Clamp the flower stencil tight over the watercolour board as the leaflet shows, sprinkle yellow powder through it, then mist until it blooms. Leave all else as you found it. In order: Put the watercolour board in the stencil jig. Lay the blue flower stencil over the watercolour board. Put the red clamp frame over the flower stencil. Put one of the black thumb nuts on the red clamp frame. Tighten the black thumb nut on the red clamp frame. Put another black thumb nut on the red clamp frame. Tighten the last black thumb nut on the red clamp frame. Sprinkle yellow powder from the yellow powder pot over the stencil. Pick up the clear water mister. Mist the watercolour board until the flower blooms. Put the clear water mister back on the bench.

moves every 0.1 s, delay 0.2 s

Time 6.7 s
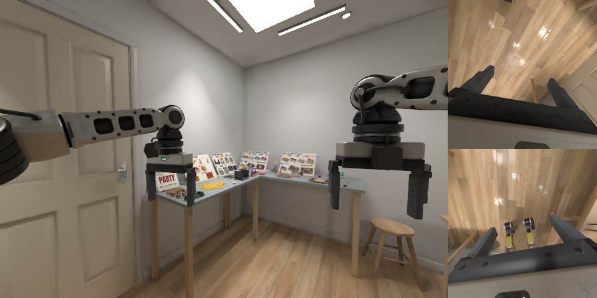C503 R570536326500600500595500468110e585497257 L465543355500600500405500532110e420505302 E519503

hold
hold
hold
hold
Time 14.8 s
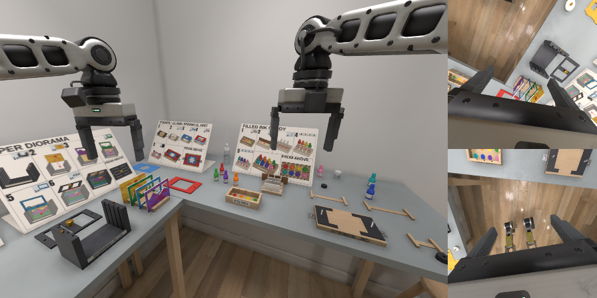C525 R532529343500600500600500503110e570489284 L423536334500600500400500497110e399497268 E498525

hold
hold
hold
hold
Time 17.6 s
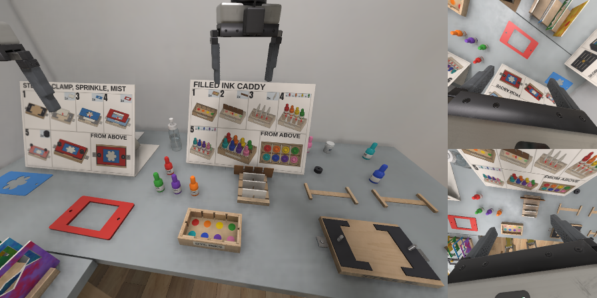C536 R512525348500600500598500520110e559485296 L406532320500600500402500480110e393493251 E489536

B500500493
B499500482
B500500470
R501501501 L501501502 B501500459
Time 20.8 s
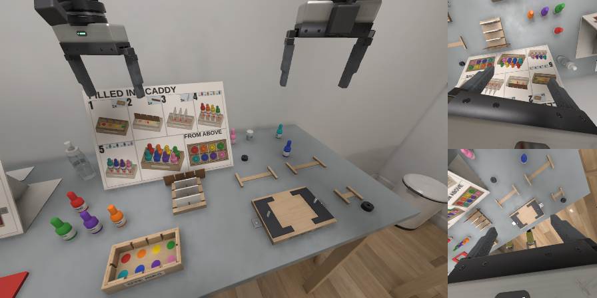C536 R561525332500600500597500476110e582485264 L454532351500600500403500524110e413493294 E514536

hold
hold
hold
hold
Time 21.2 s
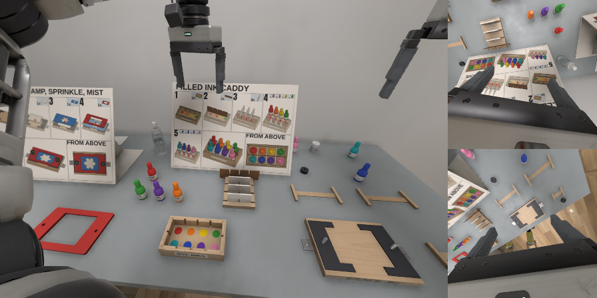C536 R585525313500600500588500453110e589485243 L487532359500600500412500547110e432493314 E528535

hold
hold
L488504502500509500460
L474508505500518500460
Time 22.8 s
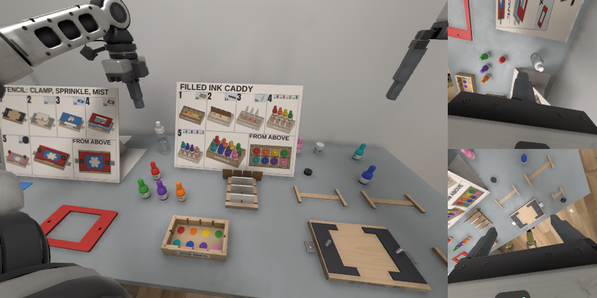C536 R586525313500600500588500452110e589485242 L433550369500600499521500598000e402518308 E529535

L487506501501504500500e495502496
hold
hold
hold
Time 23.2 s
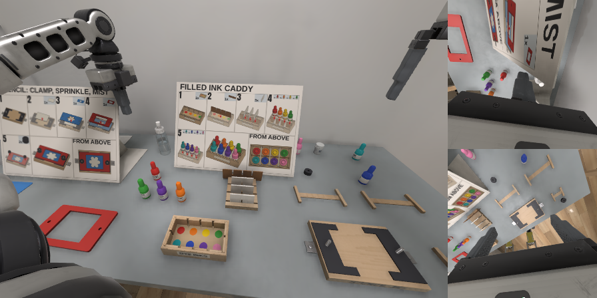C535 R586525313500600500588500452110e589485242 L424553370500600500532500595000e399520306 E529535

L494500501
L487500502
L484500502
L484499501
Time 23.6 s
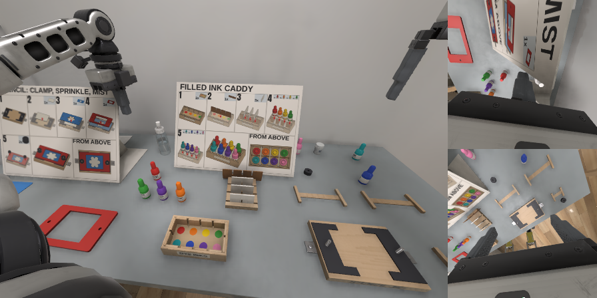C535 R586525313500600500588500452110e589485242 L422553370500600500531500595000e399520305 E529535

L484499501
L484500502
L485500502
L486500502
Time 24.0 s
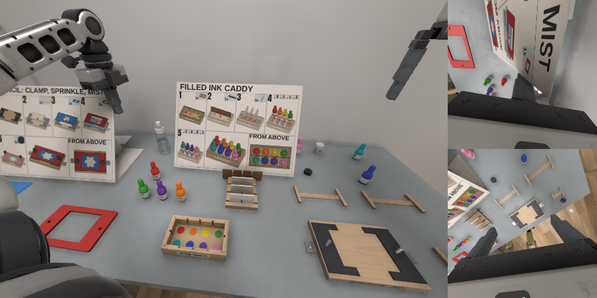C535 R586525313500600500588500452110e589485242 L416553371500600500531500595000e398521305 E529535

L491500501
hold
hold
hold
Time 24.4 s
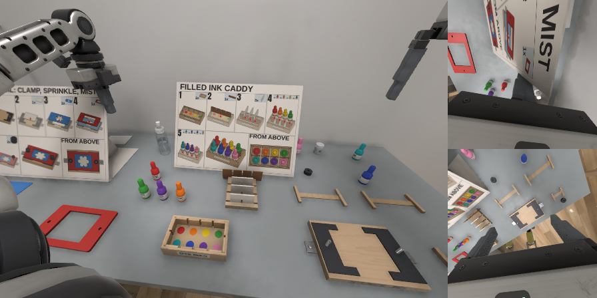C535 R586525313500600500588500452110e589485242 L411553372500600500531500595000e397522304 E529535

L507502501500501502500
L514503503501502504500
L518507512502503506500
L518512520503503508500
L515517525503503509500
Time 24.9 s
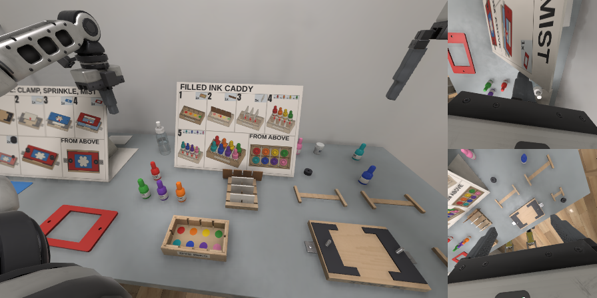C535 R586525313500600500588500452110e589485242 L415554373496600501533500594000e400520306 E529535

L511520528504503509500
L505525528504504509500
L499529527505504510500e514509514
L492530523505504511500e508514509
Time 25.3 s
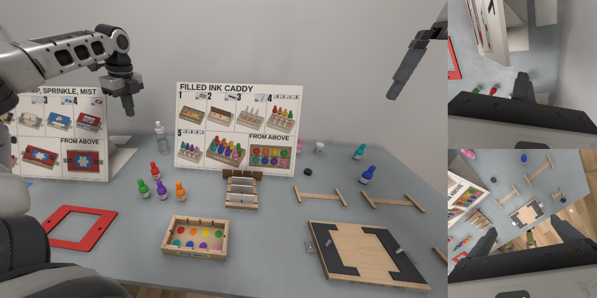C535 R586525313500600500588500452110e589485242 L421564385481598507538501592000e408518313 E529535

L486530519505504510500e504515507
L483528516505503509500
L481527515505503509500
L480525515505502509500
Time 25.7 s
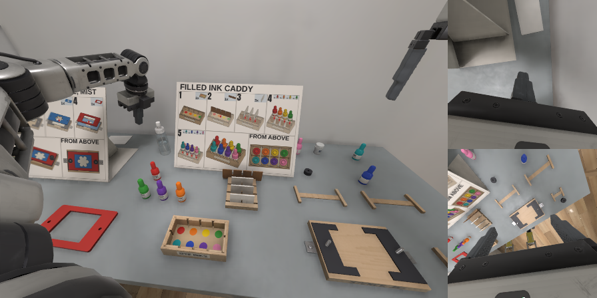C535 R586525313500600500588500452110e589485242 L417575393469594514543501590000e411524317 E529535

L480524515505501508500
L480522515504501507500e505514505
L481521514504501507500
L483520512503501506500
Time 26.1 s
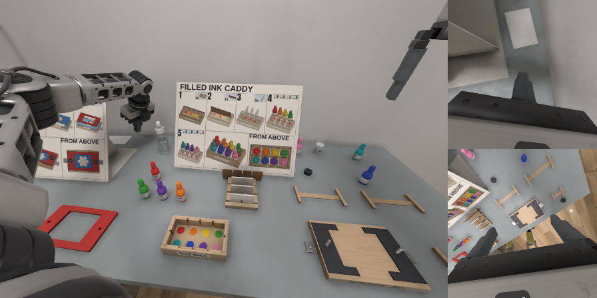C535 R586525313500600500588500452110e589485242 L408586400457588521545500589000e413529320 E529535

L486515510503501505500
L492508506
hold
hold
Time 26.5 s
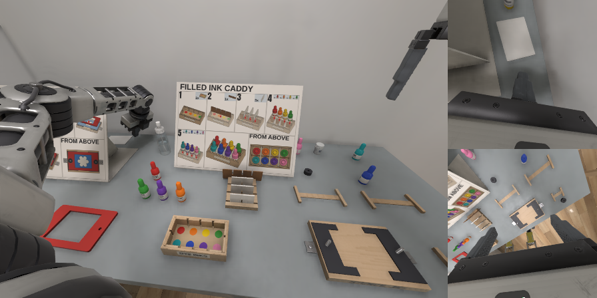C536 R586525313500600500588500452110e589485242 L401594405451583525546500589000e416532321 E529535

hold
L492502501502499504500
L484504503504499507500
L479506504505499509500
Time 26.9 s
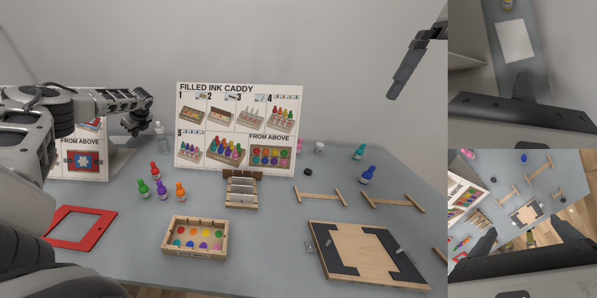C535 R586525313500600500588500452110e589485242 L401594405450583526546500589000e416533321 E529535

L476506505505498511500
L477506505505498511500
L481506504505498509500
L488505502503499505500
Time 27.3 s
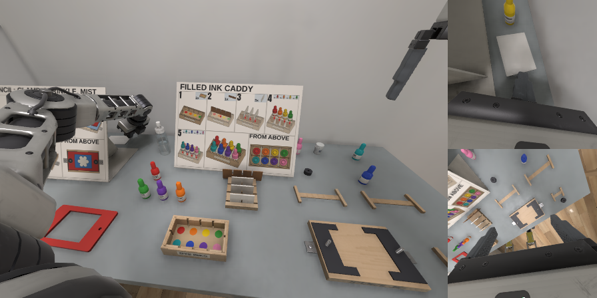C535 R586525313500600500588500452110e589485242 L391596407438572530544501590000e417536322 E529535

L495505501
L498505500
L499505500
L499503500
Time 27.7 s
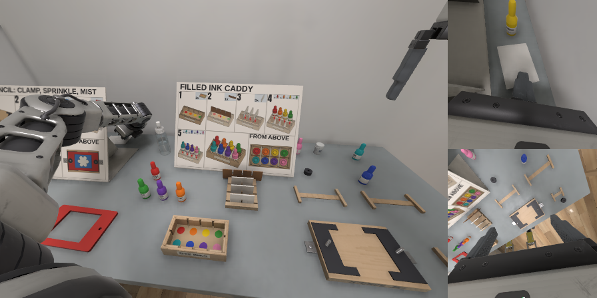C535 R586525313500600500588500452110e589485242 L387599408433567532543500590000e417538323 E529535

L500502500
hold
hold
L505502499499500498500
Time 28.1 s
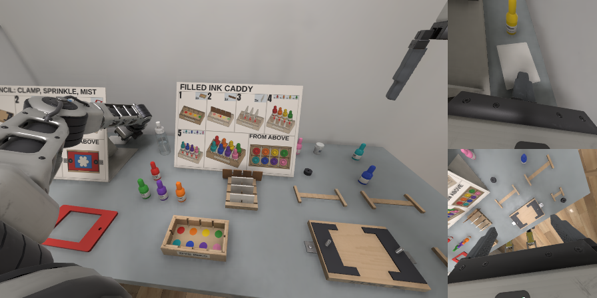C535 R586525313500600500588500452110e589485242 L386600408433567532543500590000e418538323 E529535

L511502498498501496500
L514503498497501494500
L516503497496501492500
L518502497496502492500
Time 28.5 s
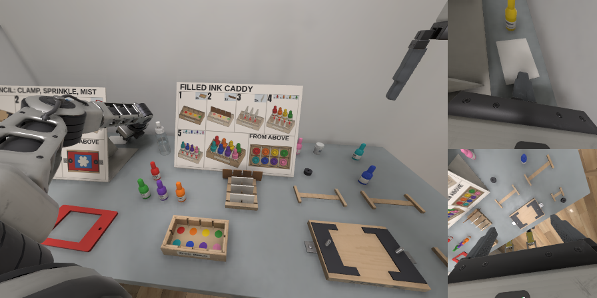C535 R586525313500600500588500452110e589485242 L390600407436571531543500590000e417537323 E529535

L519502497496502492500
L517501498496501492500
L515501498496501493500
L510500499498501496500
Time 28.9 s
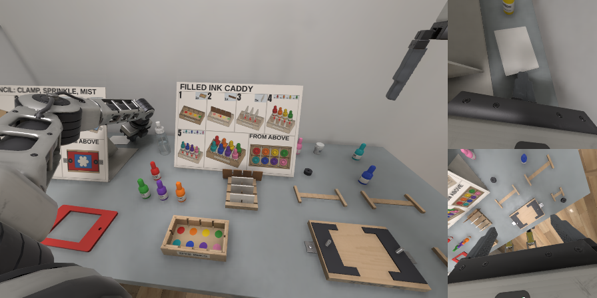C536 R586525313500600500588500452110e589485242 L397600406446579528545500589000e417536322 E529535

L503500499
hold
hold
hold
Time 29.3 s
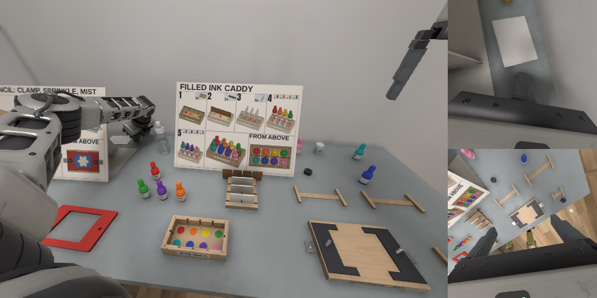C535 R586525313500600500588500452110e589485242 L400600405449582527546500589000e417536322 E529535

hold
L496496501500499501540
L492493502501498503540
L487494503503496505540
